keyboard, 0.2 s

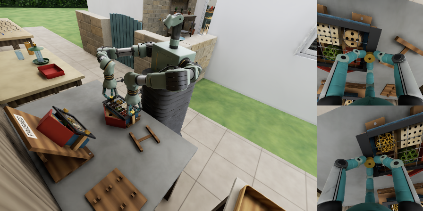R -267 630 828, 0 100 0, 7 0 -100, 21, tips 0 -19 145, 16 9 146, -16 9 146. L -97 631 688, 0 100 0, 100 0 3, 20, tips 0 18 145, 16 -9 145, -15 -9 146. Base. Camera 738, 7 63 77, 99 -11 0

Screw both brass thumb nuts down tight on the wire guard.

R> q5 z2 thumb 0 -5 2 index 6 4 2 middle -6 5 2 L> r1 q5 z2 thumb 0 6 2 index 9 -5 4 middle -9 -4 3
